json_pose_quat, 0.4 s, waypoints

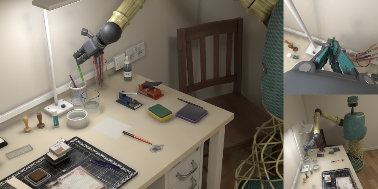R 959 -219 237, 65 -39 -65, -60 -79 -12, 4. Camera 744 1540 1073, -3 -86 -51, -100 5 -3
{"arm": {"position": [0.959, -0.219, 0.237], "rotation": [0.079, 0.854, -0.313, 0.408], "gripper": 0.004}}

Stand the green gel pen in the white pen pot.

{"arm": {"position": [0.991, -0.237, 0.196], "rotation": [0.077, 0.855, -0.308, 0.410], "gripper": 0.000}}
